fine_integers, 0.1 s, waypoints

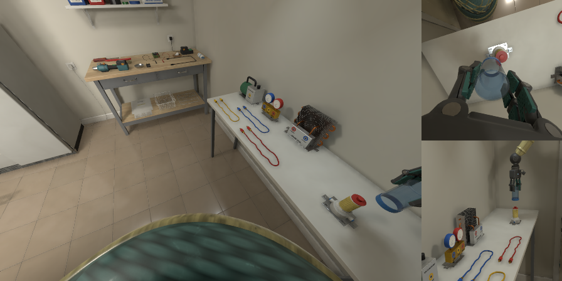R 440 -501 1117, 0 -1 -100, 99 12 0, 53. Camera 127 20 1506, 67 17 -72, 25 -97 0
44023,-50088,111718,20748,23435,-94,5333

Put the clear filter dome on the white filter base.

45505,-48428,112212,21086,23191,90,4766
